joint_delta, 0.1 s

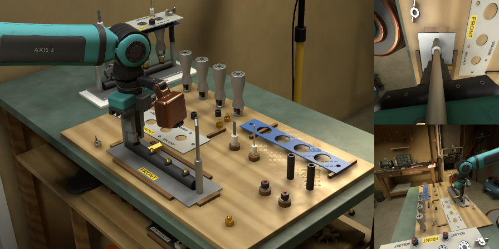R joints -5 -3 107 0 76 68, 616 44 921, 0 0 -100, 89 45 0, 16. Camera 218 -1101 1608, 37 79 -48, 89 -44 -5

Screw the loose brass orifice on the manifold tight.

R500500500500500825495
